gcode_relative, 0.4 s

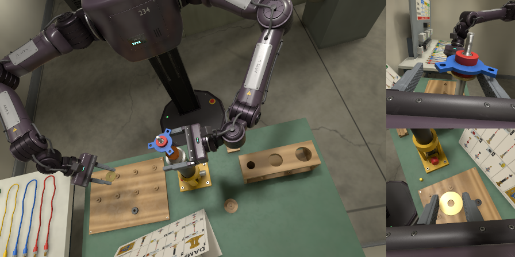R 523 -308 980, 23 52 -82, 91 -41 0, 40. L 563 -37 1133, -10 -99 -4, -100 10 0, 95. Base. Camera 820 118 1745, -44 -8 -89, 25 94 -21

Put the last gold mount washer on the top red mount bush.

T1 G91 G1 X-4.5 Y59.1 Z78.2 A-0.1 B-0.3 C1.0 S30.7
